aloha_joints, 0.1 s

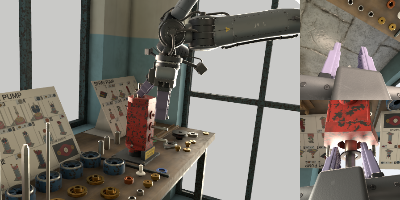R joints 34 26 -101 108 -21 -100 -48, 290 -94 273, 56 -29 -78, 30 94 -14, 41. L joints -43 6 -2 128 8 -82 -6, 200 275 277, 6 7 -100, -7 -99 -7, 36. Torso joints 735. Base. Camera 174 1028 452, 8 -98 -18, -99 -9 7
[-0.751, 0.106, -0.033, 2.228, 0.137, -1.423, -0.110, 0.38, 0.585, 0.462, -1.762, 1.891, -0.372, -1.749, -0.843, 0.43, 0.735, 0.000, 0.000, 0.000]

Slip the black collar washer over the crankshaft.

[-0.751, 0.107, -0.034, 2.227, 0.138, -1.422, -0.109, 0.38, 0.484, 0.505, -1.605, 1.917, -0.365, -1.697, -0.978, 0.37, 0.735, 0.000, 0.000, 0.000]
